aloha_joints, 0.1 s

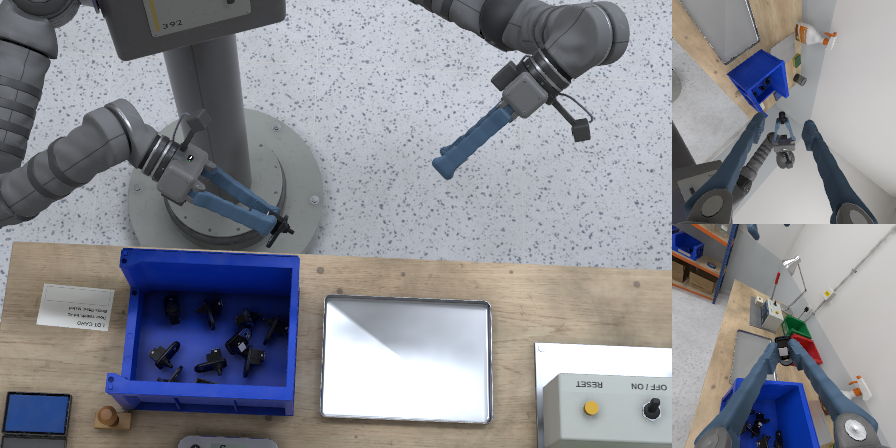R joints 69 34 -40 126 -147 80 -36, 551 -6 369, 65 70 -29, 66 -33 68, 14. L joints 91 41 -28 71 -123 133 31, 579 256 479, 24 -78 -57, 47 -42 78, 60. Camera 1068 -113 1782, -32 13 -94, 30 95 3
[1.588, 0.710, -0.483, 1.242, -2.155, 2.327, 0.545, 0.48, 1.200, 0.597, -0.705, 2.196, -2.560, 1.396, -0.628, 0.11]

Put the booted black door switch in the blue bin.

[1.589, 0.711, -0.484, 1.242, -2.156, 2.327, 0.545, 0.48, 1.297, 0.659, -0.784, 2.189, -2.560, 1.576, -0.616, 0.00]
